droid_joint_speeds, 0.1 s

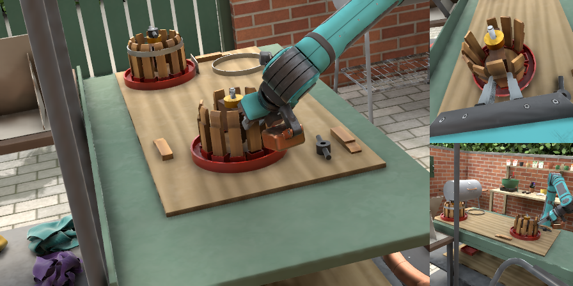R joints -42 2 105 -47 86 -69, 596 267 116, 38 -64 -67, -86 -51 0, 25. Base. Camera 521 1639 711, 11 -90 -42, -99 -6 -12

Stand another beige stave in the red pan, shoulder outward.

[0.00, 0.00, 0.00, 0.00, 0.00, 0.00, 1.00, 0.000, 0.000, 0.00]
